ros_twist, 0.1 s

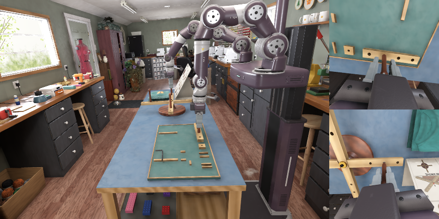R 525 -368 155, -1 0 -100, 16 -99 0, 15. L 371 176 76, 3 0 -100, -3 -100 0, 32. Base. Camera 466 1061 484, 8 -94 -34, -100 -6 -7

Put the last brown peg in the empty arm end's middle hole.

right_twist: {linear: {x: 0.000, y: 0.000, z: 0.000}, angular: {x: 0.00, y: 0.00, z: 0.00}}
right_gripper: {position: 0.000}
left_twist: {linear: {x: 0.000, y: 0.000, z: 0.000}, angular: {x: 0.00, y: 0.00, z: 0.00}}
left_gripper: {position: 0.032}
cmd_vel: {linear: {x: 0.000, y: 0.000}, angular: {z: 0.00}}
